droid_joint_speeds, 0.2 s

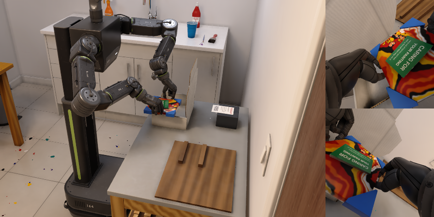R joints 45 63 -81 139 1 -73 89, 425 -180 934, 26 7 -96, 97 -2 26, 5, tips 12 27 104, 13 53 105, 6 37 59, -8 35 52, -18 34 47. L joints 89 17 -111 111 53 -72 106, 440 -30 934, -18 -7 -98, -98 1 18, 5, tips 11 -28 104, 13 -53 105, 6 -36 61, -8 -33 55, -18 -33 49. Torso joints 780. Base. Camera 735 -1485 1763, -19 84 -51, 97 23 2

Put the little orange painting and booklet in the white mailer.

[-0.01, 0.02, 0.00, 0.00, 0.00, 0.02, 0.01, 0.95, 0.000, 0.000, 0.000, 0.000, 0.000, 0.000, 0.000, 0.000, 0.000, 0.000, 0.000, 0.000, 0.000, 0.000, 0.000, 0.00, -0.02, 0.00, -0.01, 0.01, -0.01, 0.00, 0.91, 0.000, 0.000, 0.000, 0.000, 0.000, 0.000, 0.000, 0.000, 0.000, 0.000, 0.000, 0.000, 0.000, 0.000, 0.000, 0.000, 0.000, 0.000, 0.00]
